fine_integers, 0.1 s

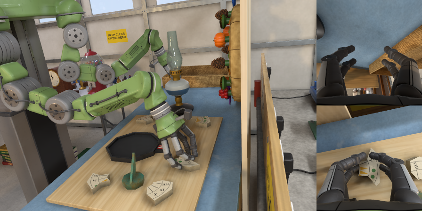R 713 -140 41, 45 -4 -89, -11 -99 0, 5, tips 18 -14 142, 18 8 140, -18 32 146, -18 -32 146. L 431 523 125, 31 29 -90, -55 83 8, 68, tips 18 42 147, 18 -42 146, -18 -42 146, -18 42 146. Base. Camera 938 -742 446, -42 84 -34, 91 40 -12
71254,-13984,4075,30308,-1640,7280,524,1842,-1374,14208,1842,750,14049,-1842,3196,14626,-1842,-3216,14637,43114,52335,12454,-7673,26250,2796,6783,1842,4211,14685,1842,-4172,14650,-1842,-4173,14650,-1842,4171,14649,0,0,0

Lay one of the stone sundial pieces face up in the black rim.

71207,-13995,4592,30306,-1639,7281,555,1842,-1378,14222,1842,778,14053,-1842,556,13861,-1842,-570,13865,43116,52343,12443,-7674,26252,2796,6803,1842,4208,14686,1842,-4160,14687,-1842,-4160,14687,-1842,4160,14687,-8,-9,1
